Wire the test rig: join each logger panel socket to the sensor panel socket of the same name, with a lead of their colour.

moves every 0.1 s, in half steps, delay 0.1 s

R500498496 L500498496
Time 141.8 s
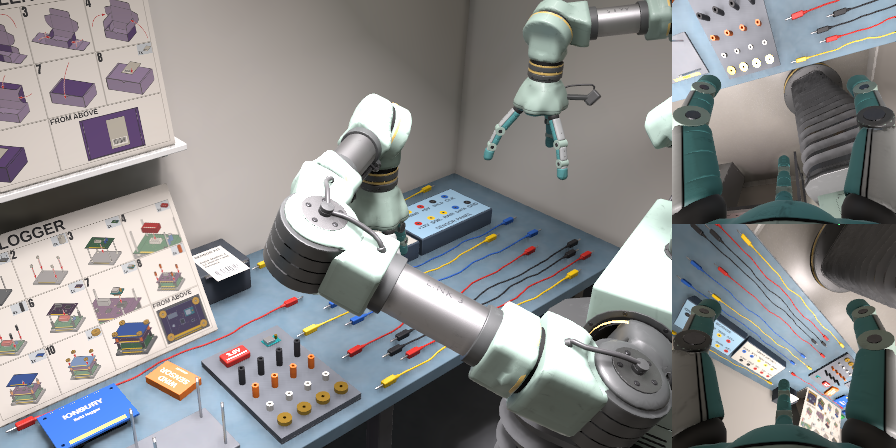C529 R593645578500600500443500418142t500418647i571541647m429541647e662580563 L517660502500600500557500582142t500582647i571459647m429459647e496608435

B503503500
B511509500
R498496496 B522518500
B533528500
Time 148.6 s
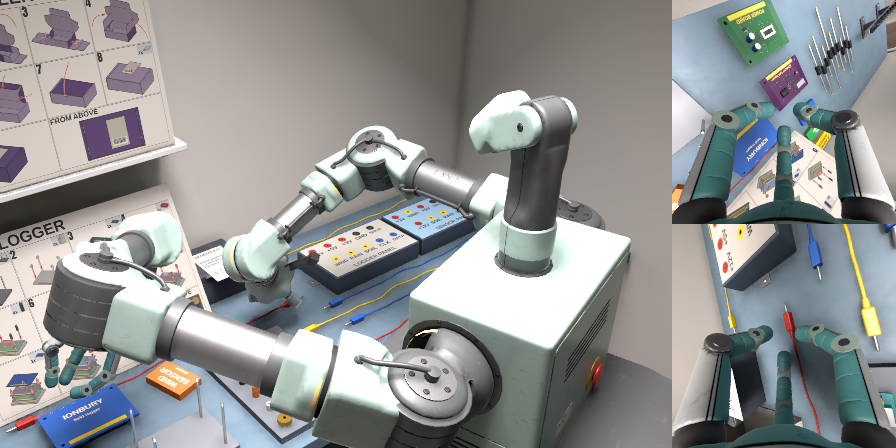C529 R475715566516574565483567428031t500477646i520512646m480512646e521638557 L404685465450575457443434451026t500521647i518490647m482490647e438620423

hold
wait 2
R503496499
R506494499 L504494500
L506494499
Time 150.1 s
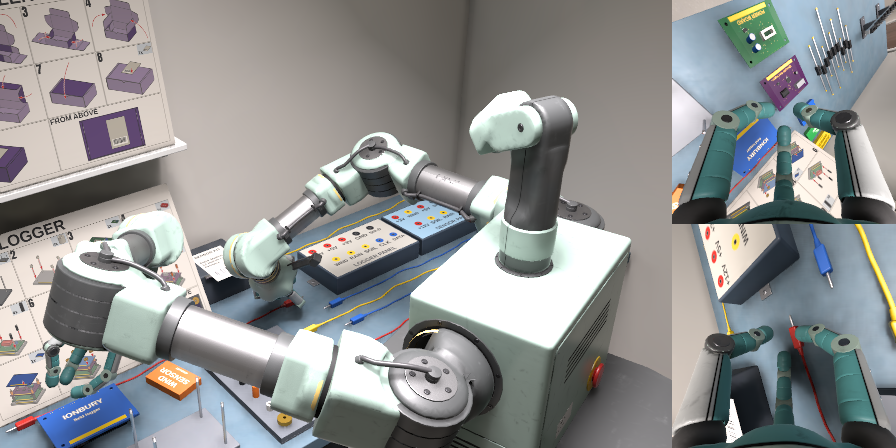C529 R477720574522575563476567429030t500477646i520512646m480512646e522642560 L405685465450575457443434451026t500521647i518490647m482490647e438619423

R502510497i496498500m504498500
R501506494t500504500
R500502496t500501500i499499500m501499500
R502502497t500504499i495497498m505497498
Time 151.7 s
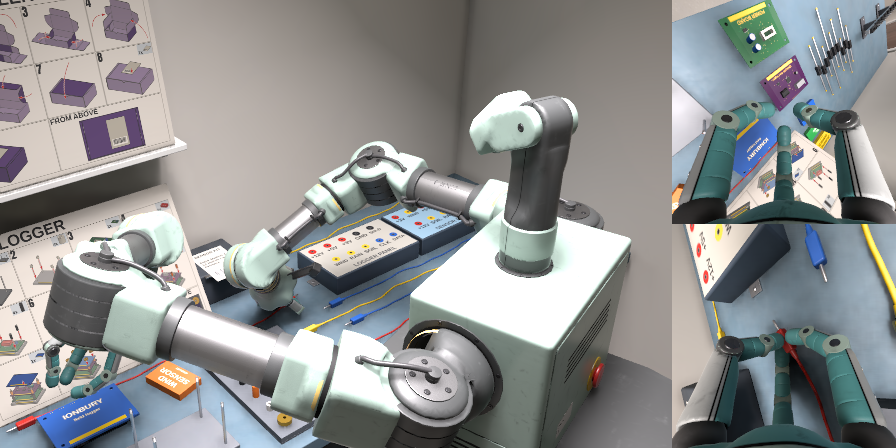C529 R477723573521574563476567429006t500492642i512503644m489504643e522645559 L405685465450575457443434451026t500521647i518490647m482490647e438619423

R500388493
R501396494i487498494
R502430497
R503464499
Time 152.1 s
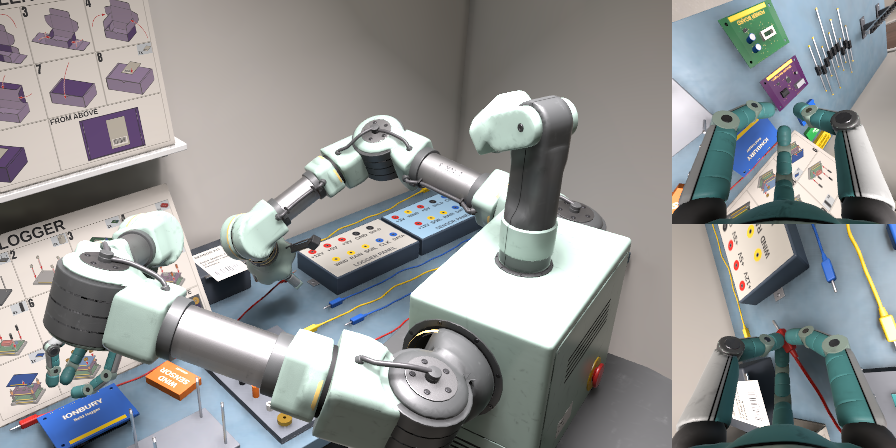C529 R476706572521574563476567429006t500491642i512503644m489504643e523632559 L405685465449575457443434451026t500521647i518490647m482490647e438619423

hold
hold
Rm512498494
hold
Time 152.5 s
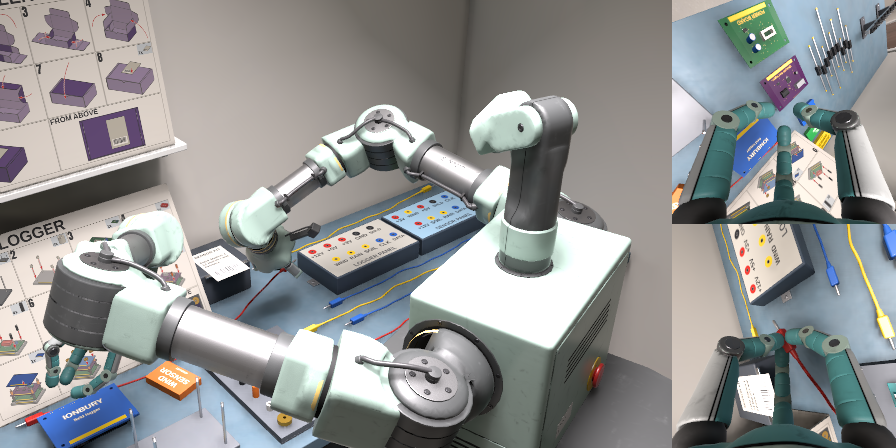C529 R476702572521575563476567429006t500491642i512503644m489504643e524629559 L405685465450575457443434451026t500521647i518490647m482490647e438619423

hold
Ri486498493 B500494498
Ri486499493 B500485493
B500473488
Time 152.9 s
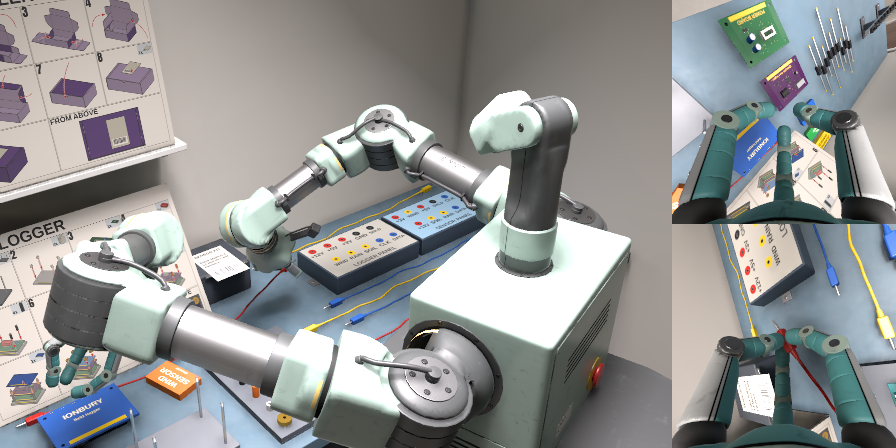C529 R477702572522574563476567430006t500492642i512503644m489504643e524629560 L405685465450575457443434451026t500521647i518490647m482490647e438619423

L510494511497500501500 B500462483
Rm513497494 B499451479
B499443475
B498436472
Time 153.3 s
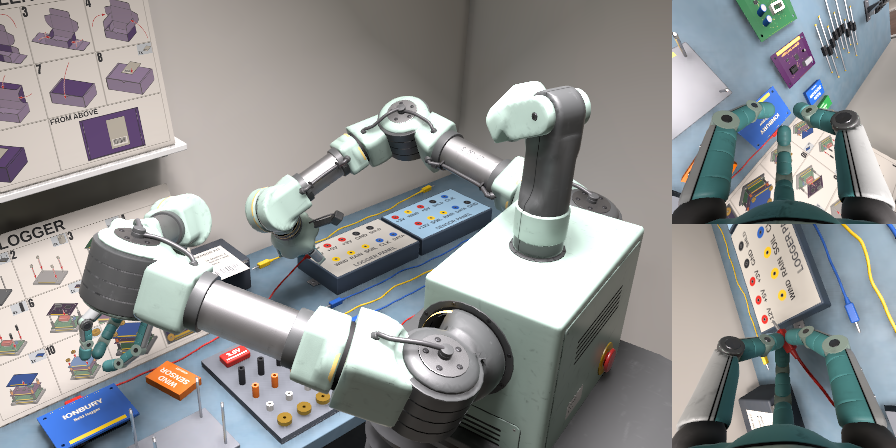C529 R494702591525574562473567431006t500492642i512504644m489504644e544629579 L416685488447575460441434455026t500521647i518490647m482490647e450619449

R502496497 B498432470
Rt501500500 B498430469
Ri485499493m513498493 B498430468
B498431469
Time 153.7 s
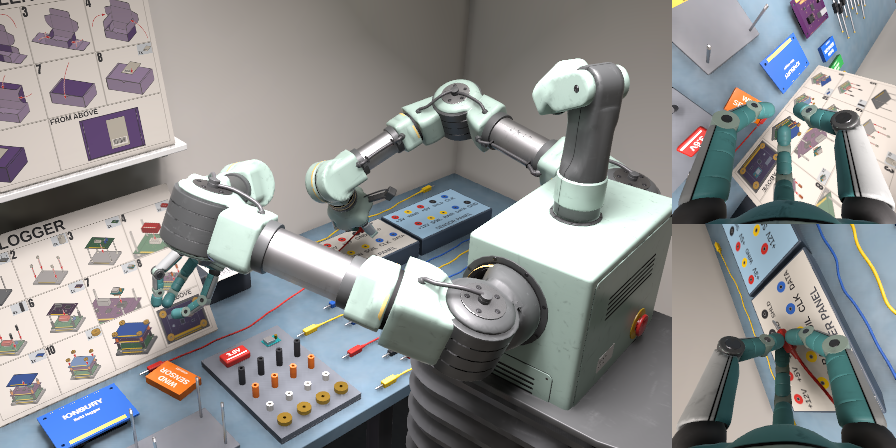C529 R519702615529574560467567433006t500492642i512504644m489504644e565629596 L435685518445575463437434459026t500521647i518490647m482490647e462619472

B498434471
L502496497 B498440473
Ri485499492 B498447476
B499456480
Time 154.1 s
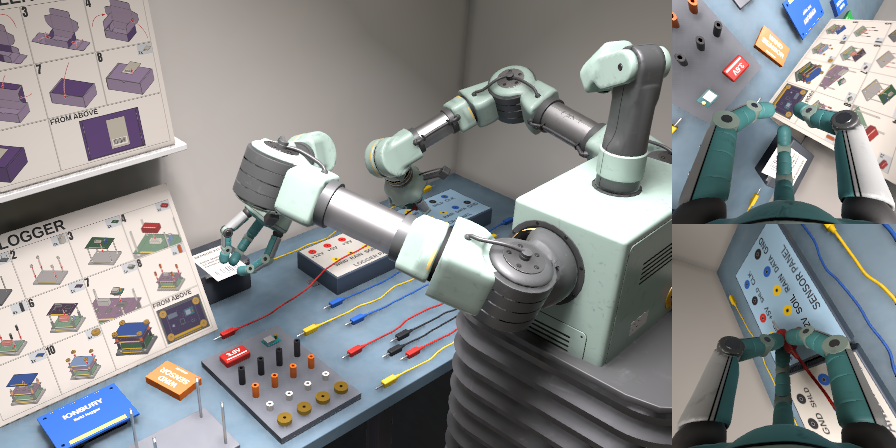C529 R551703640534575557462567436006t500491642i512504644m489504643e594629617 L458685551442575468434433465026t500521647i518490647m482490647e481619502

B500466485
Rt500499500 B500478490
R494496494501500498500 B500490496
hold
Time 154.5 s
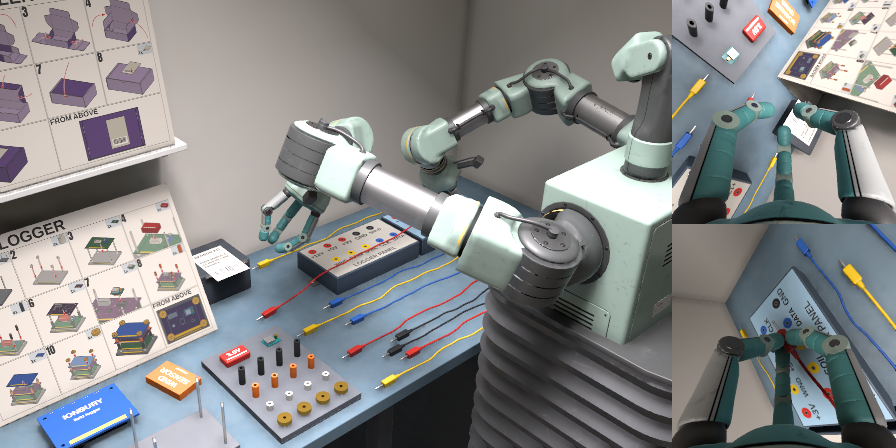C529 R569702653537575555459566438006t500491642i512504644m489504644e610629627 L472684567440574471433433468026t500521647i518490647m482490647e493619517

Rt500500501
Rm514497493
hold
hold
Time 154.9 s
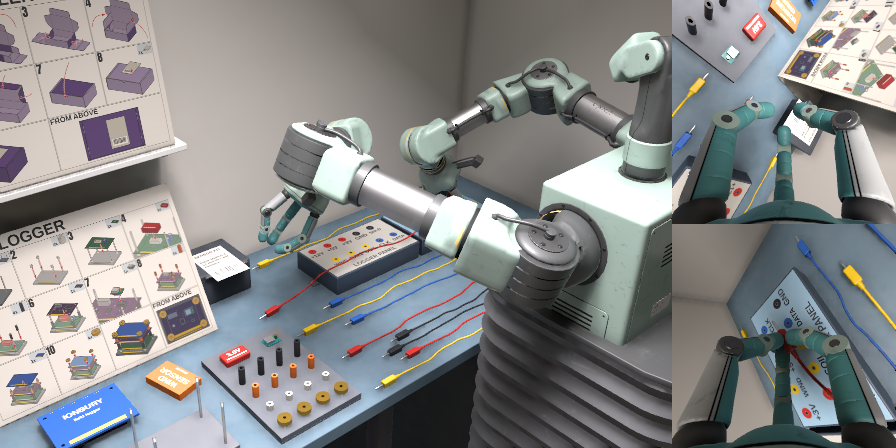C529 R568702652537574556459567438007t500491643i512504644m489504643e610629627 L471685567441575471432434467026t500521647i518490647m482490647e493619518

hold
Ri484500492
hold
Rt500499500
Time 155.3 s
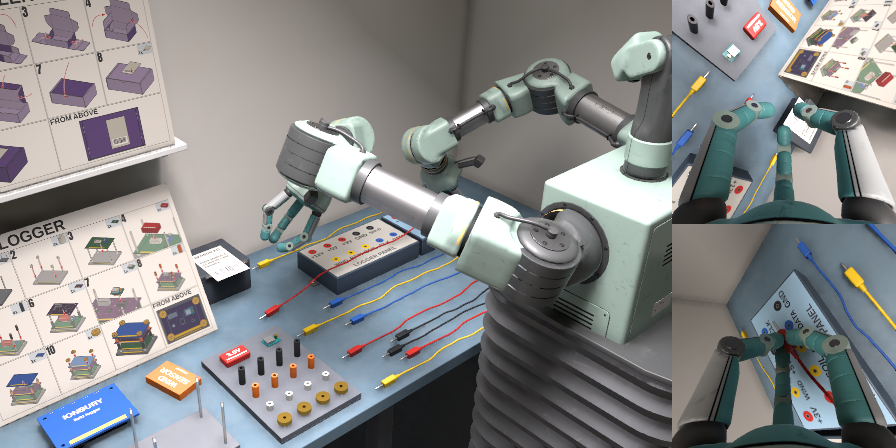C529 R569702653537574556459567438007t500491643i512504644m489504644e611629628 L472685568440575471433434468026t500521647i518490647m482490647e493619518

hold
hold
hold
L504506500502500497500
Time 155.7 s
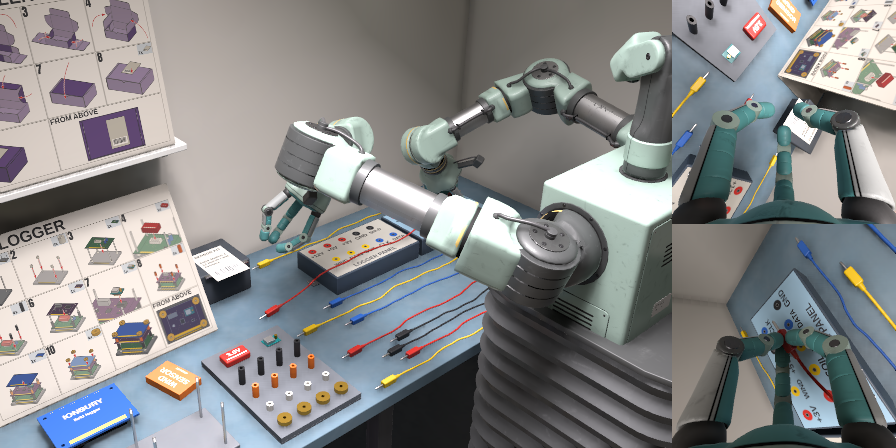C529 R568702652537574556459567438007t500490643i512504644m489504644e611629627 L472685567440575471433434468026t500521647i518490647m482490647e493619518

L507520500504500493500
L512550503506500490500
L517574506507500488500
L518596509507498485500
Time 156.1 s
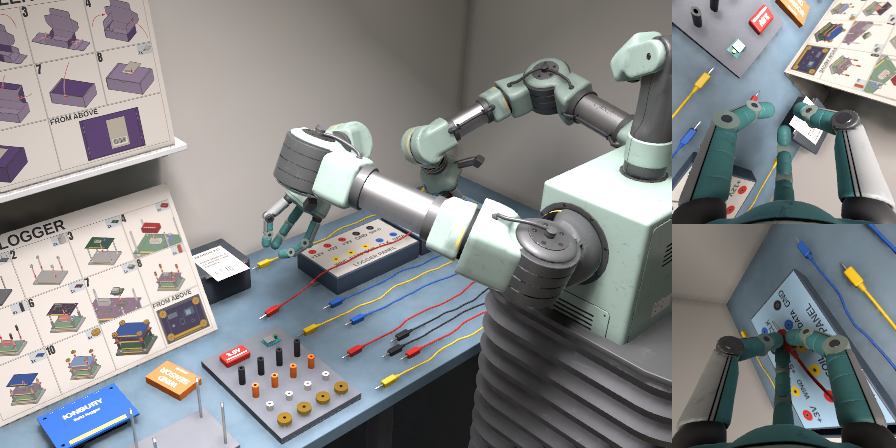C529 R568702652537574556459567438007t500490643i512504644m489504644e611629627 L473690568443578473430437466026t500521647i518490647m482490647e492622517

L516604508507498485500
L510594504508500486500
L504576500506500490500
Rm514497492 L501546498506500494500
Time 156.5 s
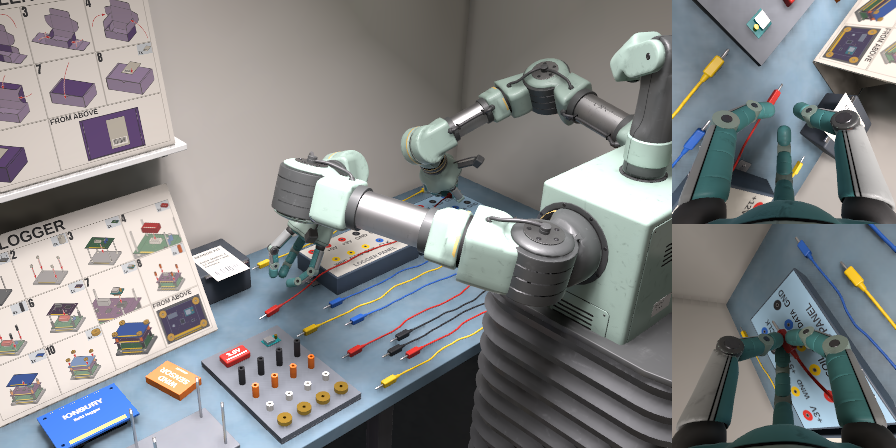C529 R568702652537574556459567438007t500490643i512504644m489504644e611629627 L475708569451583476425445463026t500521647i518490647m482490647e491634518

hold
L501504498
L504498498
hold
Rt500499501
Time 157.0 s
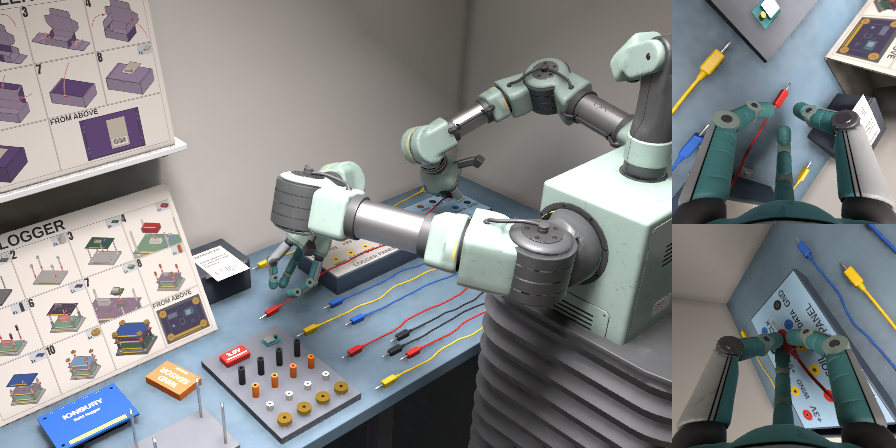C529 R568702652537574556459567438007t500490643i511504644m489504643e611629627 L475713569452585477424447462026t500521647i518490647m482490647e490639517

hold
L499500497
Ri485499492 L482514491
Rt500501500m514497493 L466532483
L467544482
L480546487
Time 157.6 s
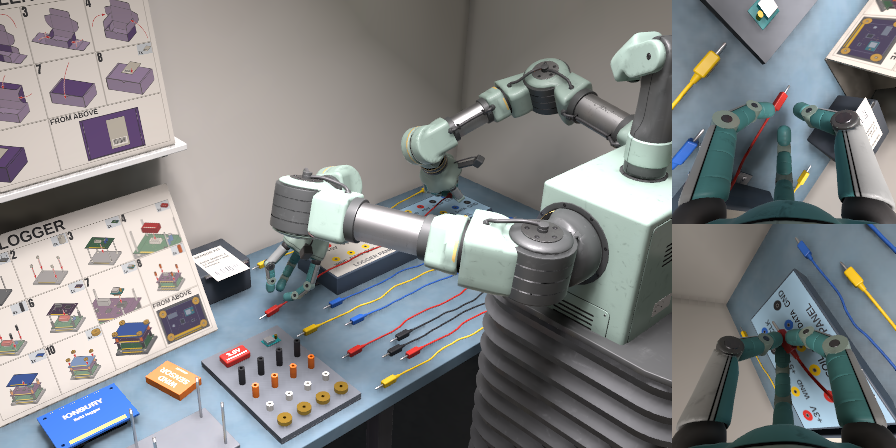C529 R568702652537574556459567438007t500490644i512504644m489504643e611629627 L473715568452585477424447462026t500521647i518490647m482490647e489641516

L496538495
L501526498
L506516501
L508510503t500495500i496502500m504502500
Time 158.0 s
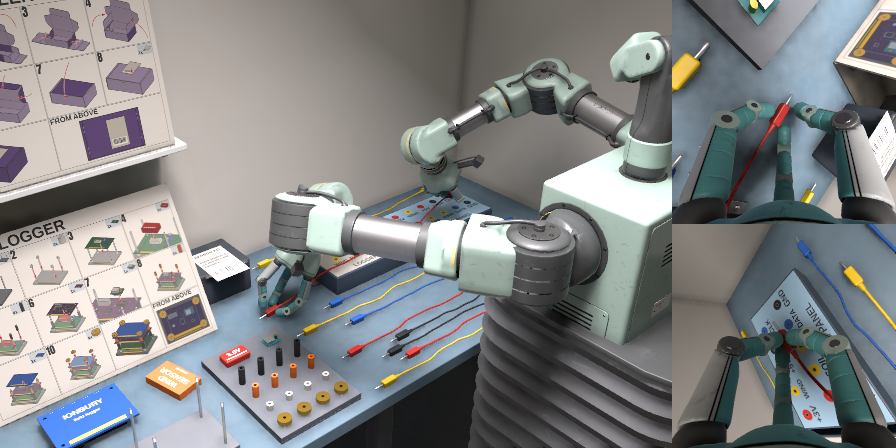C529 R568702652537574556459567438007t500490644i512504644m489504643e611629627 L470723567452585477424447462026t500521647i518490647m482490647e489647515

L506508501
L504506500t500495500i496500501m504501501
Lt500495500i496500501m504500501
Lt500495500i496500501m504500501
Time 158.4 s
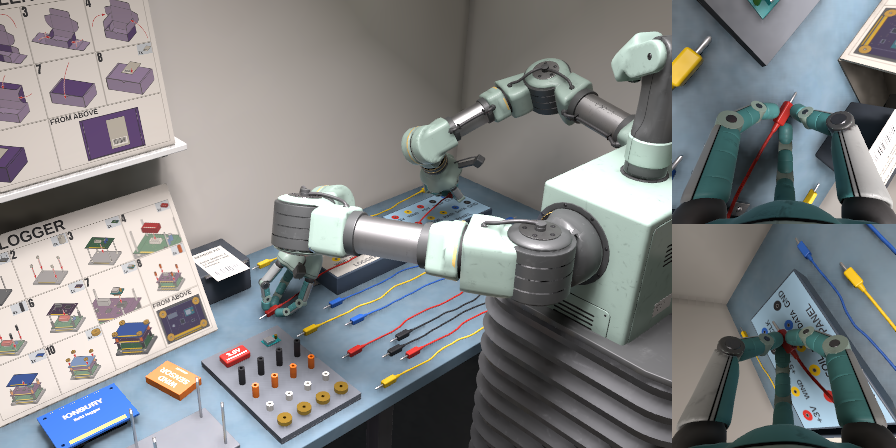C529 R569702652537574556459567438007t500490644i512504644m489504643e610629628 L471724567452585477424447462015t500516647i514494646m486494646e489648516

Lt500499500i500497501m505500501
Lt500497498i496499498m504500498
Lt500494496i492502496m507502496
L502500497t500493497i491502496m507501496
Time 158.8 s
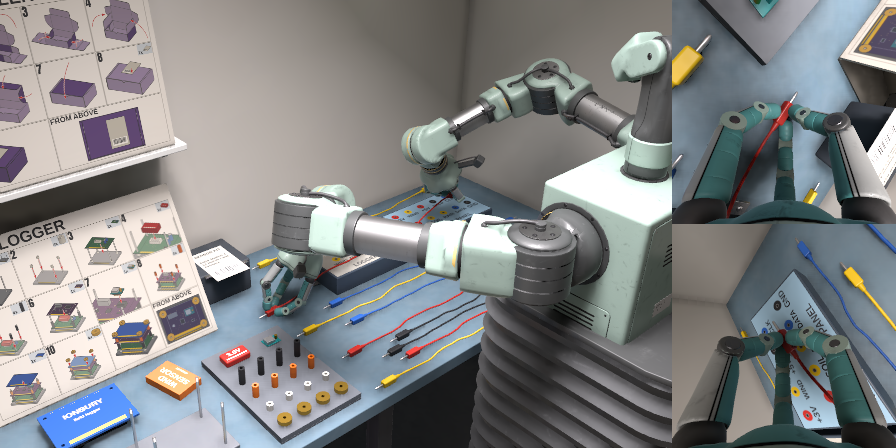C529 R569702652537574556459567438007t500490644i512504644m489504643e610629627 L471724568452585477424447462012t500515647i514495646m488496647e489648516

L504486498
L506468499i492503497
L507432500i491504497m508502497
L509408501t500497498i491503496m509503496
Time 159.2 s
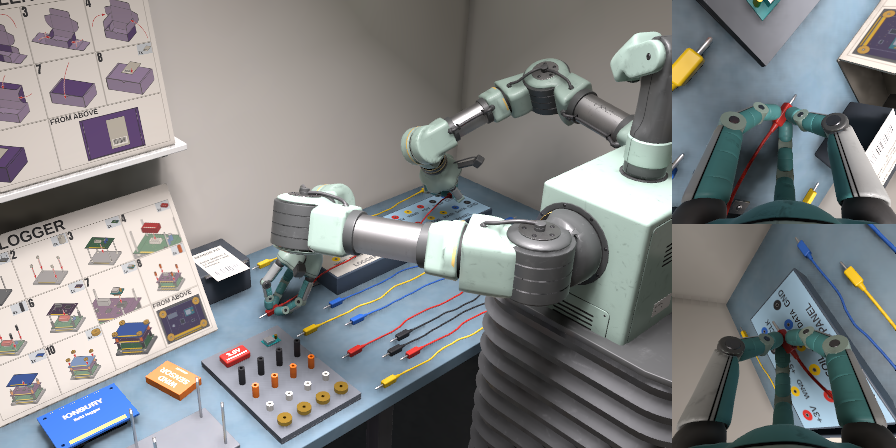C529 R568702652537574556459567438007t500490644i512504644m489504643e610629627 L471723567452585477424447462007t500509645i512495646m488496646e489647515

L507420500500500500500t500497498i490503495m510504495
Lt500496498i488503494m511504494
Li487503494m512504494
Lt500496498i486504493m514505493
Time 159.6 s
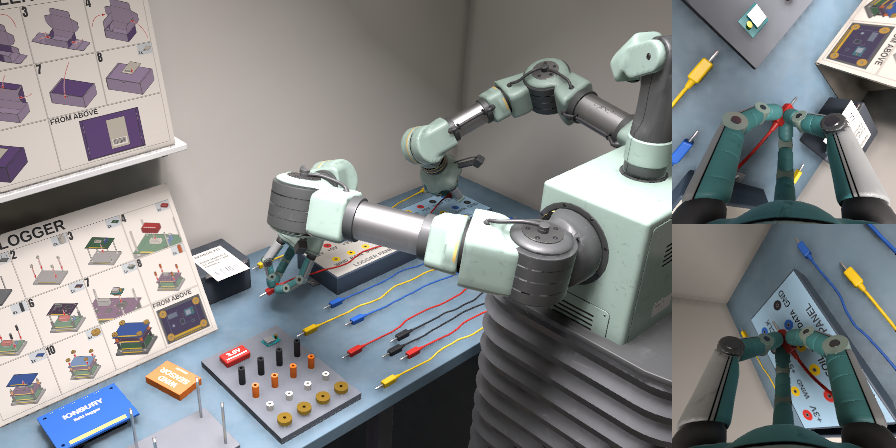C529 R568702652537574556459567438007t500490644i512504644m489504643e611629627 L472710567452585477424447462005t500507644i512496646m489496646e488638514

Rt500501499 Lt500496498i485504492m515505492
R501496498501502503500 L504494500501498498500t500495497i484505491m516506491
R499486494500512514500 L511478512509494494500t500494497i483505490m517506490
R493476493503524530500 L519460526520488487500
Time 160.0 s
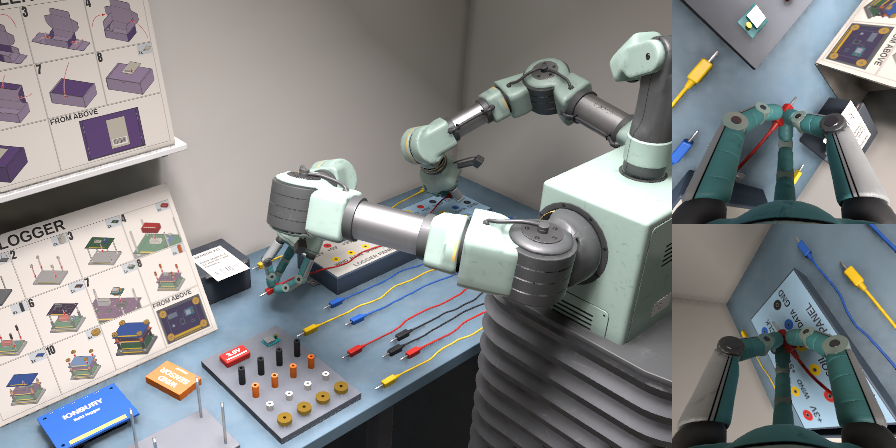C529 R568702652537574556459567438007t500490643i512504644m489504643e611629627 L471710568453585477424447462004t500507643i512496646m489496646e489638514

R485466490504536543500 L528446539528482482500t500495498i482505490
R480462490504542550500 L531442545533478478500
R476462490505548557500 L536440553537476474500
R471462489504552561500 L539442559540474470500t500497498m518505490
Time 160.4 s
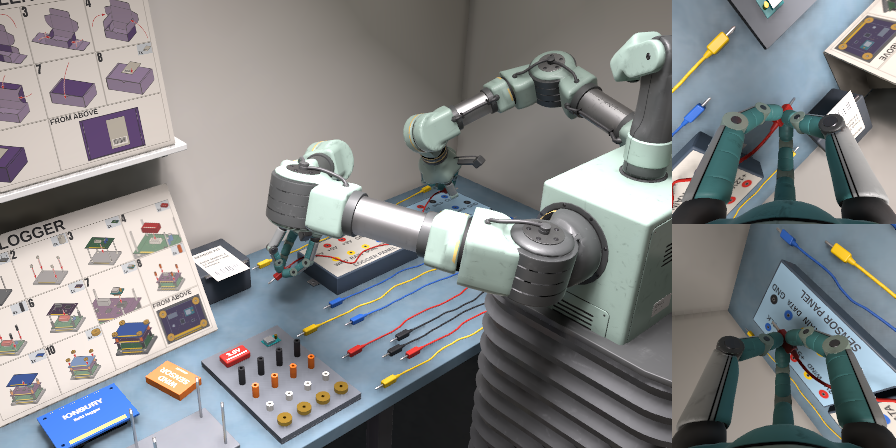C529 R566698651530580551435557449007t500490643i512504644m489504643e613624628 L475703574463592485424461449003t500505643i511497645m489497645e488634513

R465464488505554564500 L543444564542472470500i482504490
R461464490505556567500 L545448568542470470500
R460468489504558569500 L547452572545470469500t500497499
R459472491506558570500 L549458573545470469500
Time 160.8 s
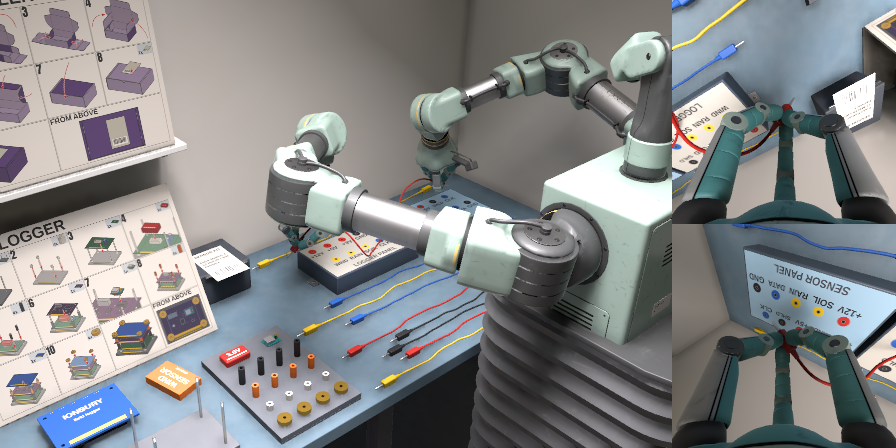C529 R559692649514587547407527476007t500490643i512504644m489504643e618619629 L483694585481598504430489430003t500505643i511496645m489497645e488631512

R456478491506558570500 L549466573546470467500i481504490
R454484490506558570500 L547474572546470467500m519504490
R456490491504558569500 L547484569545470469500
R456498491505556567500 L544492565544472471500i481504490
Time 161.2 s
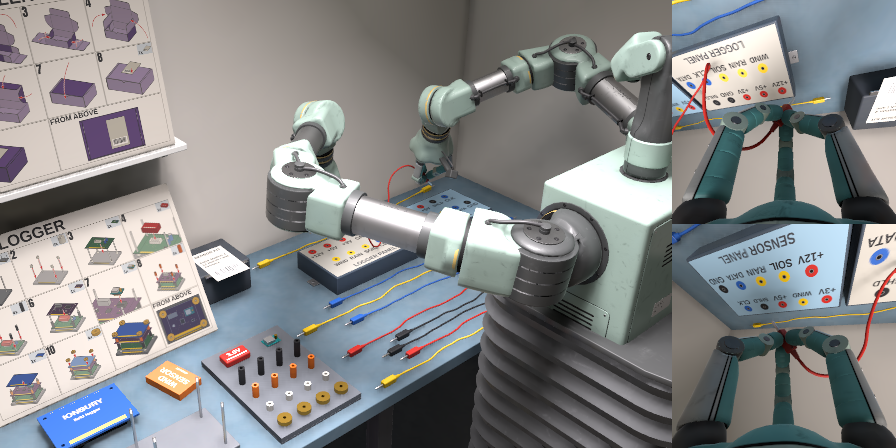C529 R550689648493587549402486511007t500490643i512504644m489504643e621617630 L491688599497596529445522420003t500505643i511496645m489497646e488634511

R460506492505554564500 L541502559541472472500t500498499i481503490
R463514491504552561500 L537510554541474472500
R469522493505548557500 L533520546537476474500
R475528494503542552500 L528526539535478477500m519504490
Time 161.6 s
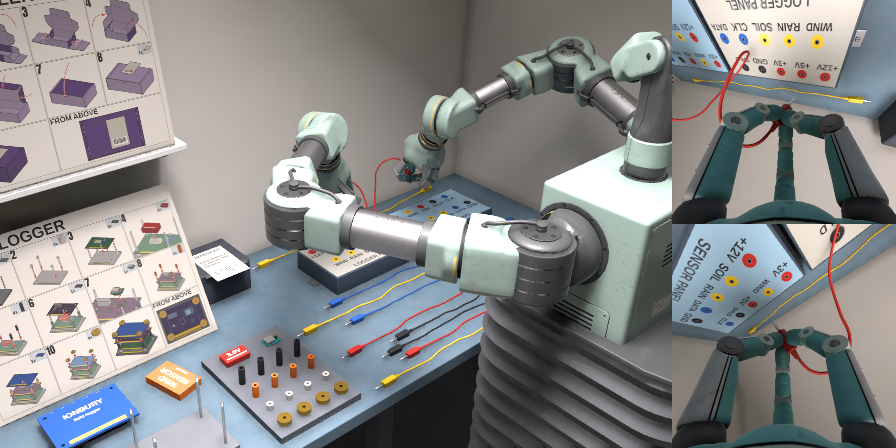C529 R542689647478580556423450540007t500490643i512504644m489504643e620619630 L499688611505585552465551421003t500505643i511496646m489496646e487641510

R480534495503532540500 L521532530527484484500
R486538496502522527500 L517538522519488488500
R490542496502512515500 L514540516t500499500
R496540500 L511540509
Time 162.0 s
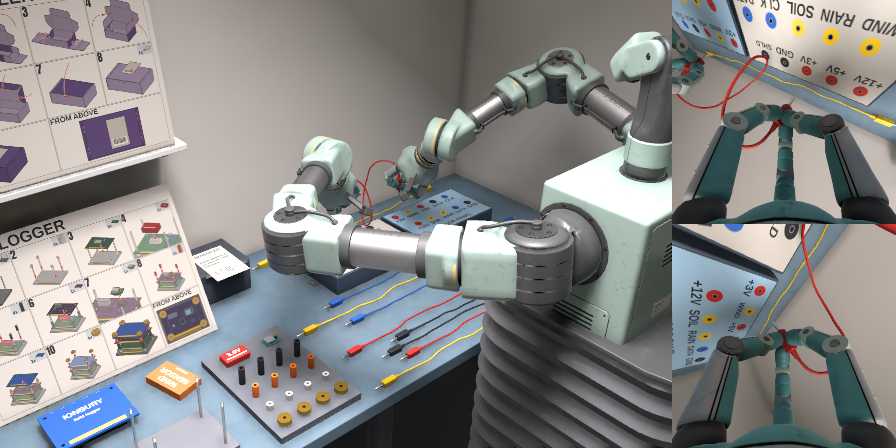C529 R538695646471572563449433553007t500490643i512504644m489504643e617625630 L502693618508574567481567428003t500505643i511496646m489496646e487651508

R498530499 L507528504m519504489
R501514498 L504516500
R504504498
Lt500500499m519503489
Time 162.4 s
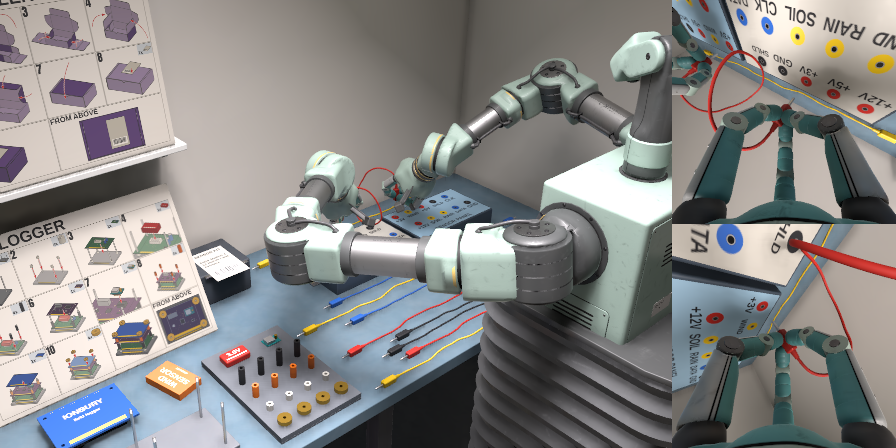C529 R537701646470571564452431554007t500490643i512504644m489504643e615630630 L503699619508573568482568429003t500505644i511496646m489496646e487656509

Li480503489
hold
hold
R501512498504500500500 L503514502488500500500t500500501
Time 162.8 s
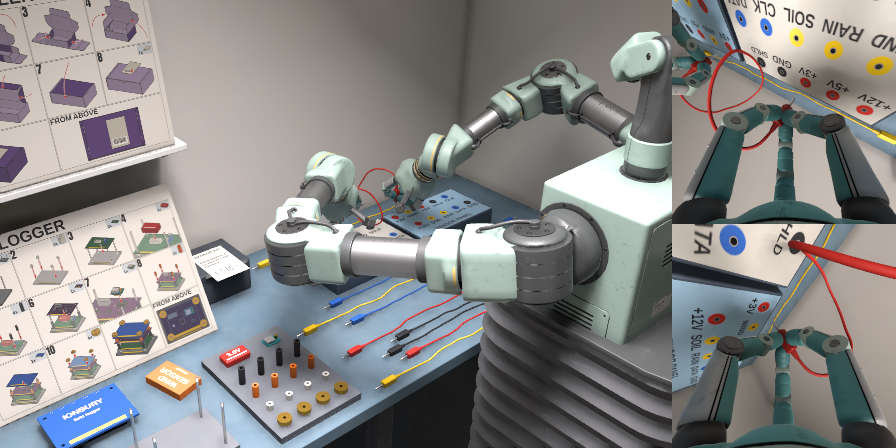C529 R537701646470571564452431554007t500490643i512504644m489504643e615630630 L504699619508573568482568429004t500506643i511496645m489496645e487656509

R501524498509502501500 L504528505477500502500
R501532498509500501500 L507532504m520503490
R502528501 L505526503487500502500
R503518499 L504518498
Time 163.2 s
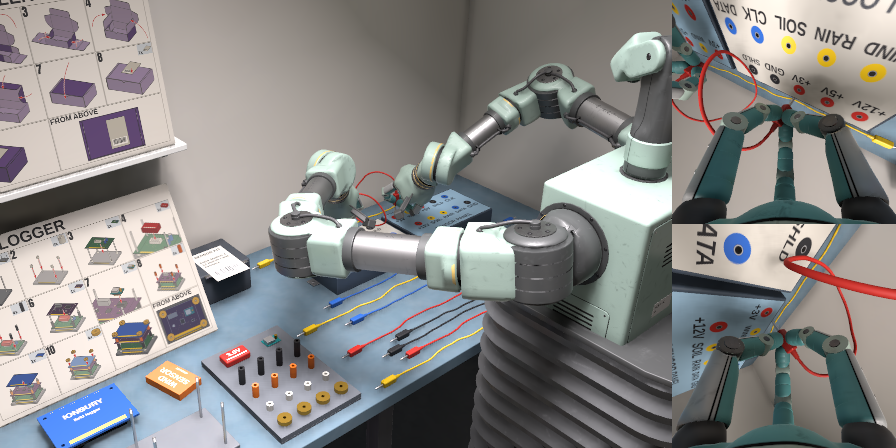C529 R537705646470568567452429552007t500490643i512504644m489504643e613633630 L504703620508579561482562423004t500506644i511496645m489496645e489655514

R504512498 L502512497m520503489
R504512498 L502510497
R504516498 L503514499
R503520499 L503520499t500501500
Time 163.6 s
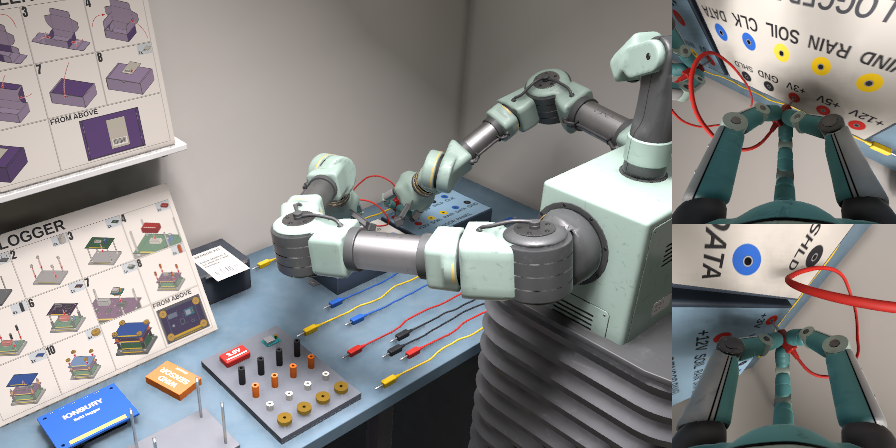C529 R537708646470568567452428551007t500490643i512504644m489504643e613635630 L504707620508580560482560422004t500506644i511496645m489496646e489656514

R501522498 L503524499
R503520499t500499500
R503516499500500500500t500499501i485497492m514497493
L502506501
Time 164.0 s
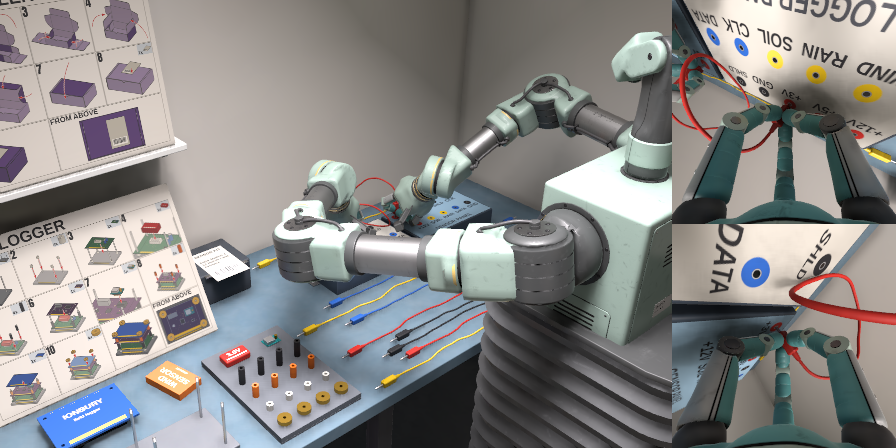C529 R537711646470567567453428551007t500491643i511506643m488505643e612638630 L504710620508580560482560422004t500507644i511495645m489496645e490658514

R503504499 Lt500500501
Ri486496493
Rt500504498i483494490m518495490 Lt500497499i475506485m526506484
R501502498t500513492i473488480m528489480 L503502499t500487492i466512473m535512472
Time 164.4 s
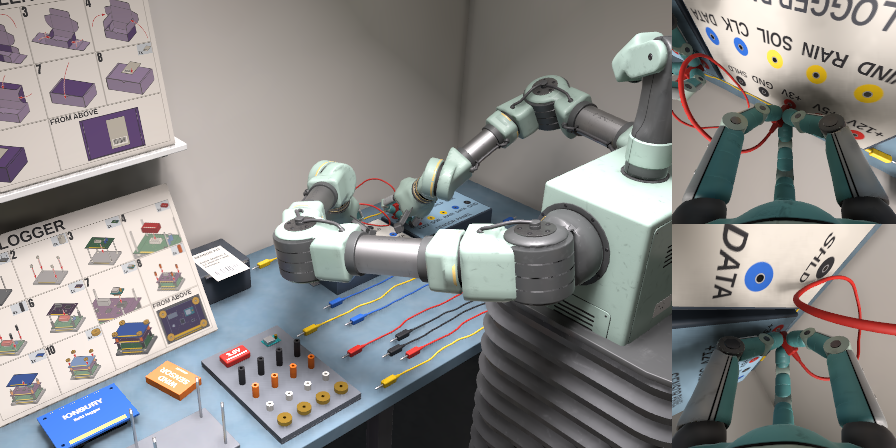C529 R537711646470567568453428550008t500490643i511506643m488505643e612639630 L504710620508580560482560422004t500507644i511495645m489496645e490658514

R499498497i476488482m525489482 L503498499i470512477m531512476
Rt500503498i491496495m509496495 L503496499t500497498i489504494m512504494
Rt500496502i501501500m499501500 L503496499t500504502i501499501m499499501
Rt500494502i502502500m498502500 Lt500505502i502498501m498498501
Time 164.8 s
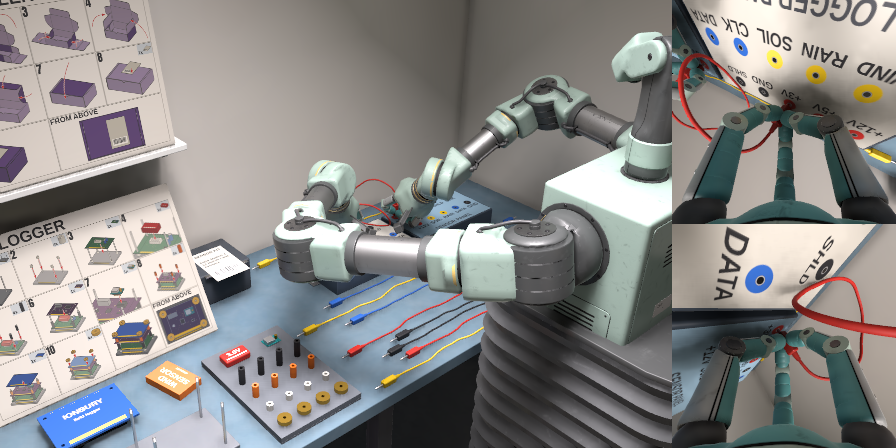C529 R537711646470567567453428551005t500493641i511505643m488504643e612638629 L504710620508580560482560422002t500504643i511496645m489496645e490658514

Rt500493502i503503500m497502500 Lt500506501i503498500m497498500
Ri502502500 Lt500505501i503498500m497498500
Li502498499m497498499
Ri499500500m500501500 Lt500503500i501498500m499499500
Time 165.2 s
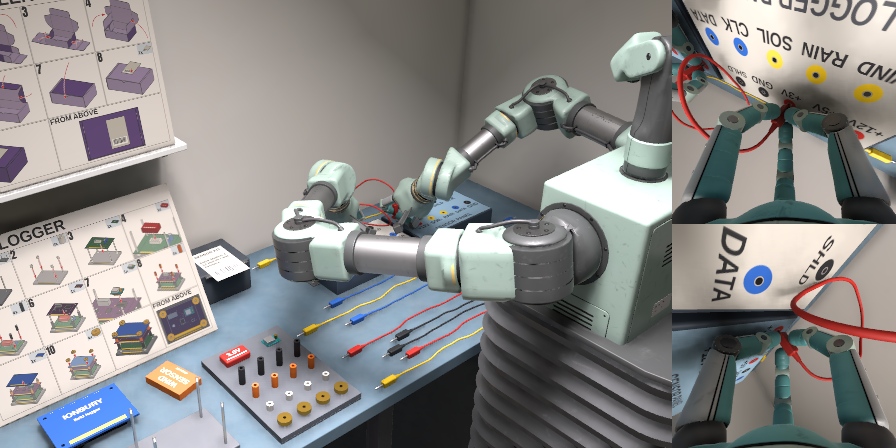C529 R536712646470567567453428551014t500486644i513507643m485506644e612638629 L504710620508580560482560422011t500510644i514494646m486495646e490658514

R504492498499500502500t500497501i501501501m500502501 L504494498t500505501m500498500
R504478498494500506500t500495502i502502502m499503502 L501482498503500499500t500505501m500498501
R504462500488500511500t500497503i502501503m499503503 L501472498t500504502i500499501
R506458501485500512500t500500501i500500501m501501501 L502468501506500499500i500499501
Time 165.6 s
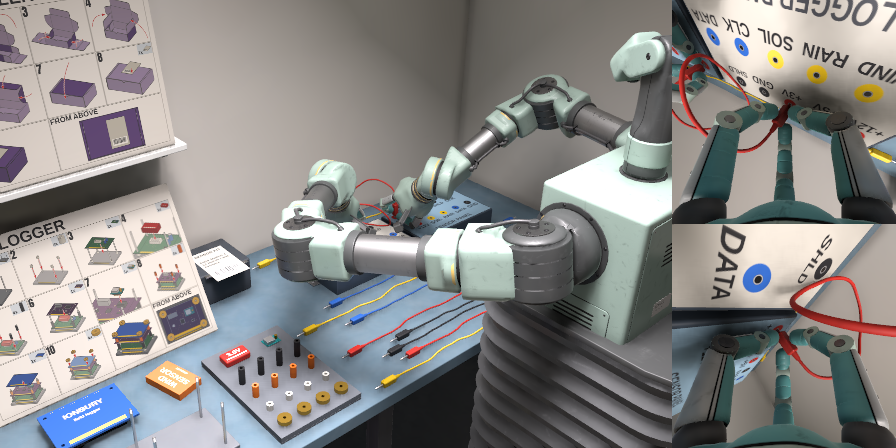C529 R536711646469568567453428551018t500484644i514508644m484508644e613638630 L504709620508580560482560422016t500515645i515493646m485492646e490658514

R506464501487500513500t500510496i488493494m512494494 L503474499t500498501i498500501m503501501
Rt500504501i497498501m503498501 L503484499t500495500i496502500m504502500
R503488499495500504500 Lt500495500i496502500m505502500
Rt500499503i502501504m498501504 Lt500495500i495502500m505503500
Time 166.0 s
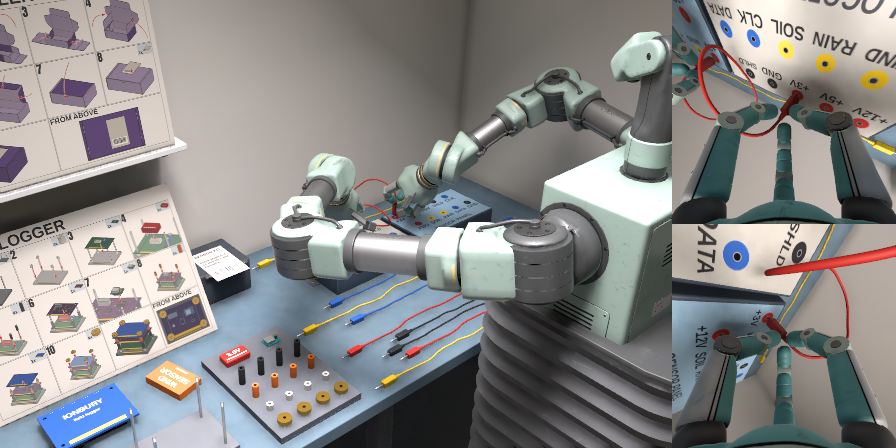C529 R537705646464570561458429557006t500488644i509505643m490506643e618635632 L504705620508578562482562424015t500515647i514492647m486492647e489656513

Rt500504501i498499501m502499501 Lt500495500i496502500m505502500
Rt500505500i496498500m505497500 Lt500495500i496502500m505503500
Rt500506500i495497500m505497500 Lt500499500i495503500m505503500
Rt500500499i496497500m505497500 Lt500499499i498501499m502501499
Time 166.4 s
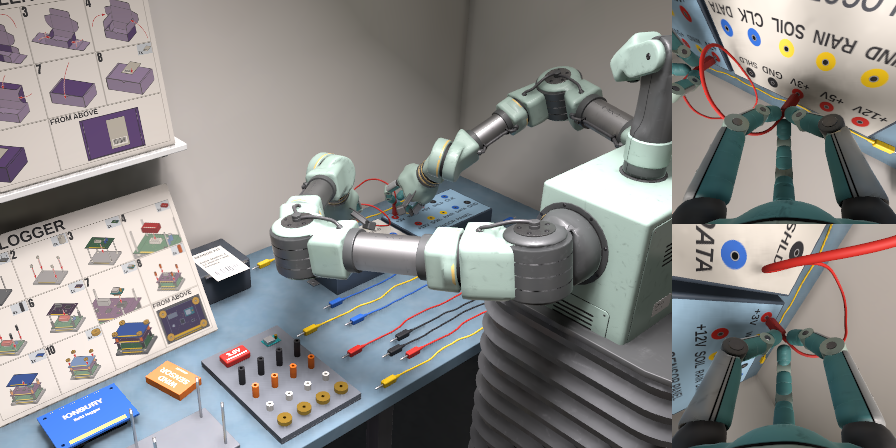C529 R537705646464571561458430558007t500489647i510506647m489506647e619634632 L504705620508578562482562424005t500509647i510494647m491495647e489656513

Ri495497500m505497500 Lt500487493i483510489m517510489
Ri499500499m506497499 Lt500476485i471517476m529517475
Rt500507497i491495494m509495494 L503500499t500472480i466519468m535519467
R502504501 L503502502t500478485i470517475m529516475
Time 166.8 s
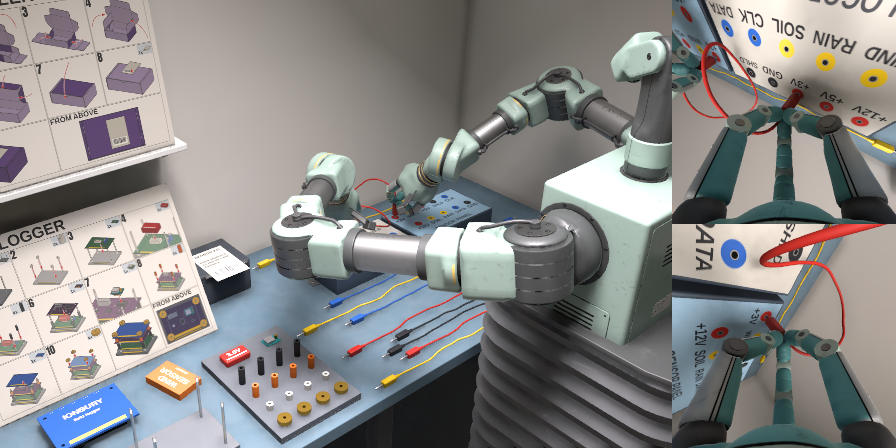C529 R537704646464571561458429557003t500490646i508504648m492504648e619634632 L504705620508578562482562424000t500505645i508495647m494498646e489656513

R502508501i491496495 L503506502t500484489i477512482m525514480
R502514497 L501514498t500488493i481510487m521511485
R503524495 L501524494t500491495i486507491m516509489
R506534494 L500534493t500495498i491504495m511506494
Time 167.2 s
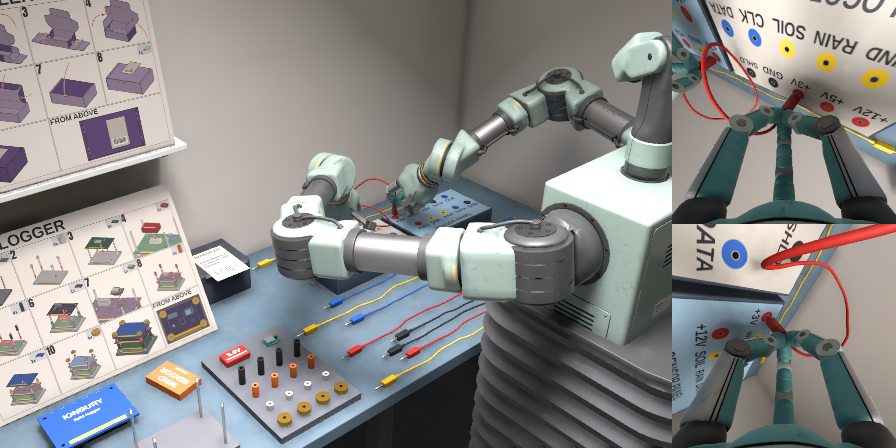C529 R537705646464571561459429557000t500494645i508505647m493505647e619635632 L504705620508578562482562424000t500504644i507497646m493496647e489656514

R506544494 L500544493t500498500i494503497m507505496
R507544497m507495496 L499544494t500497499
R507550497t500503499e492524497 L499544497
Re490518496 L500544500m508507495
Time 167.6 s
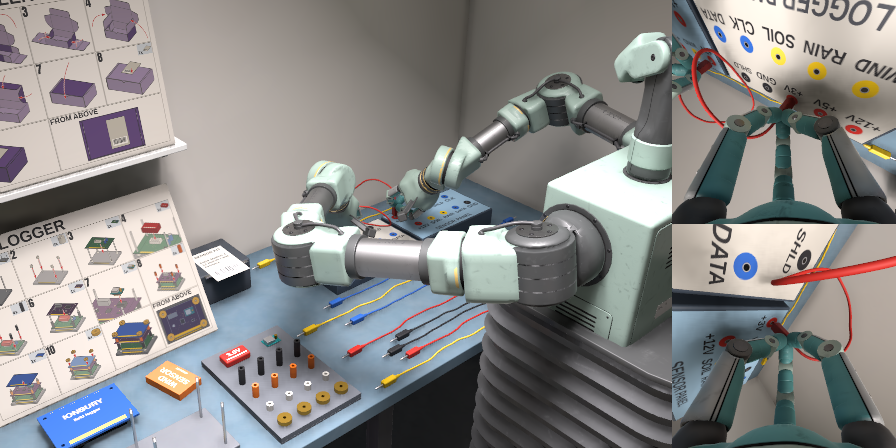C529 R537707645463569562459428556002t500496644i507508647m492508647e618638632 L504708618508577563482564425000t500504645i508494647m493494647e489659512

R503536502
Lt500499499
Rm509490495
hold
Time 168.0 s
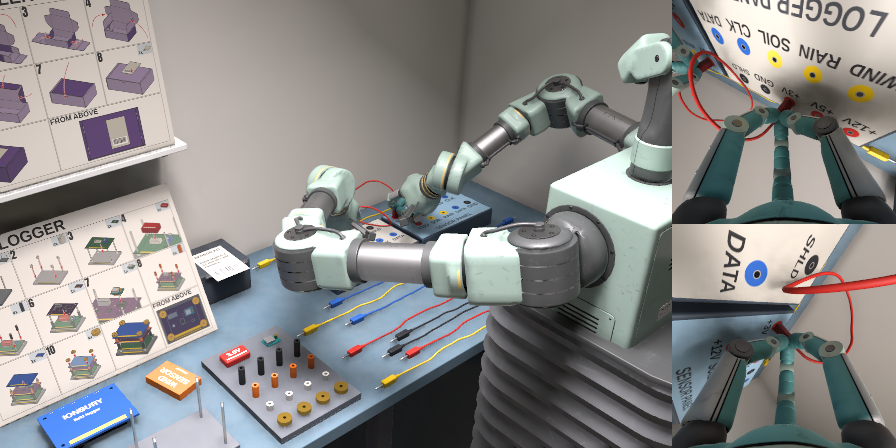C529 R538709644463568563460427555003t500497644i507511647m492510647e618639632 L504708618508576564482565426002t500503644i509491647m492491648e489660512

R501530506i492491495m509491495 L501536503m509509495
R499518509t500496501i496494497m505493497 L500524507t500504501i496506497m505507497
R495506511t500488502i503498498m497498498 L503510511t500512502i503502499m497502498
R494496513t500483502i509501499m492501499 L503500514t500517502i508499499m491499499
R494488513t500486502i510502500m490502500 L503492514i509498500m490498500
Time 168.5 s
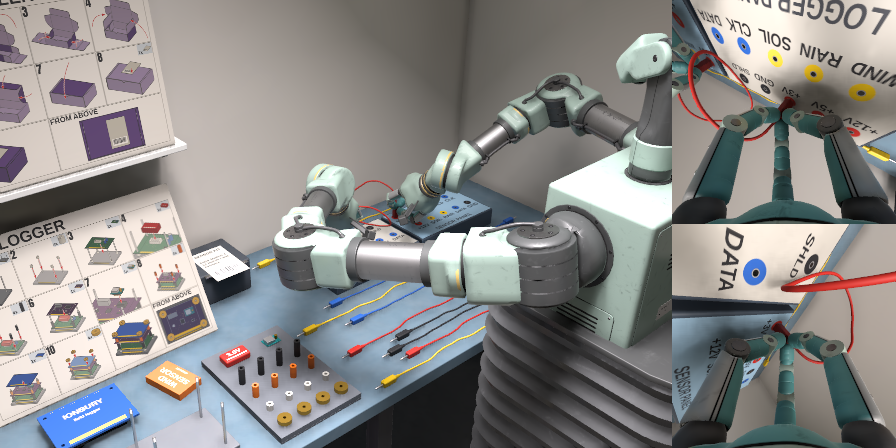C529 R538709645464570562459428557007t500491645i508509646m491509646e618638632 L504708618509577563482564425007t500509646i510492646m492492646e489660512

R497482508i511502501m490502501 L505484508i508497501m489497501
R504470498t500496501m494501501 L506470499t500503500i506497500m495498500
R508444495t500496500i505501500m496502500 L505448492t500505500i505497500m496498500
R511414502501498498500i502501500 L498424492501502503500i502498500
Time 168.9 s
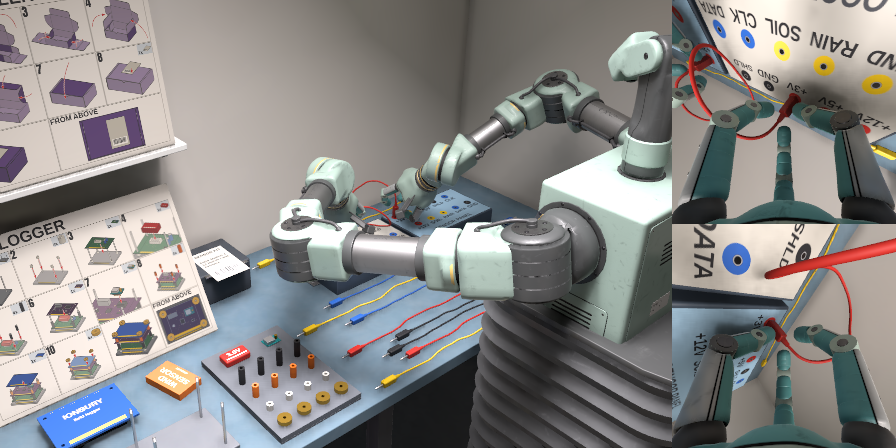C529 R537707647464571561458430558027t500479647i519511646m481510647e618636632 L504707621509578562482562424027t500520646i520489647m481489646e489658514

R511400516505484484500m499501500 L490410494493510512500
R516404531509466466500 L483414497482522522500
R521422546512446446500 L476428497472532534500
R527438559515434434500 L468444494465540542500
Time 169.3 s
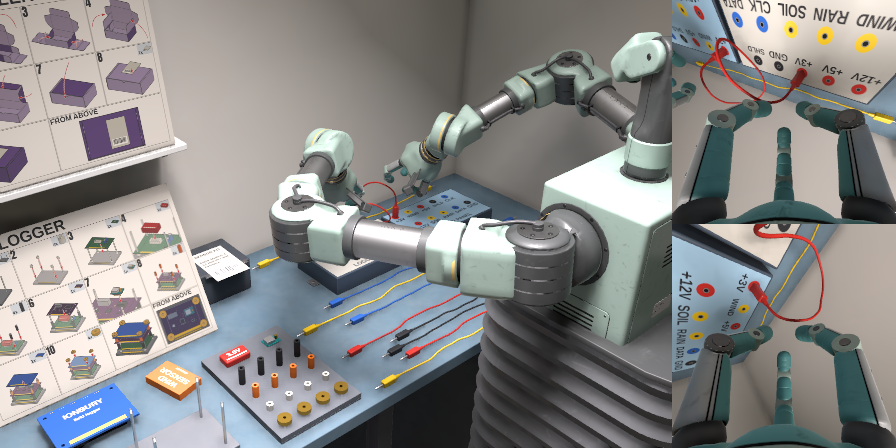C529 R539691650466573559444434549031t500476647i520512646m480512647e622626633 L501693619507582556471556422032t500524646i521488647m479488647e489649515

R532462567517426428500 L461464490462544547500
R535480573519422424500 L455480489460546548500
R537502580518420422500 L450500485459548547500
R538520583519418420500 L447516486458550549500
